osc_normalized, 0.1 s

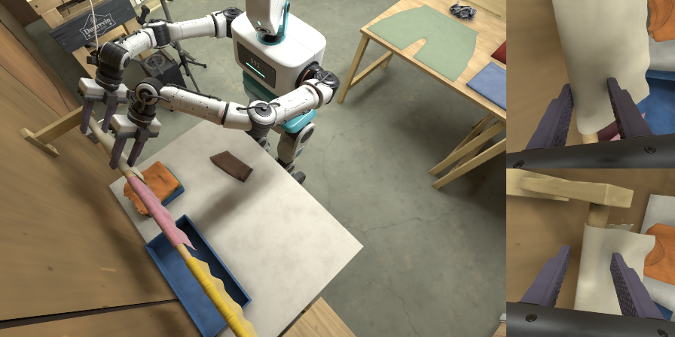R 721 -160 457, 71 -2 -71, -71 2 -71, 54. L 719 11 449, 71 -3 -70, -70 2 -71, 45. Base. Camera 640 562 1152, -26 -33 -91, -74 68 -4

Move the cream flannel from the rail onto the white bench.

[0.000, 0.000, 0.000, 0.000, 0.000, 0.000, 0.15, 0.006, 0.000, -0.006, 0.000, 0.000, 0.000, 0.32, 0.000, 0.000, 0.000]
